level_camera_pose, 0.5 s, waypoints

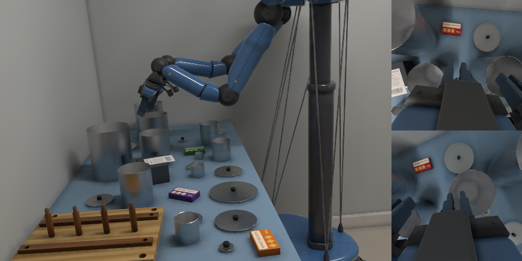R -247 356 1793, -45 89 7, 14 0 99, 18. L -273 354 1667, -47 88 6, 12 0 99, 18. Base. Camera 574, -2 27 96, 100 8 0
R438589698455589507514500599018 L432589667453588506512500599018 B500500500

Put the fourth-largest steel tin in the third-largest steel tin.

R436589698454589507514500599018 L432589668454588506514500599018
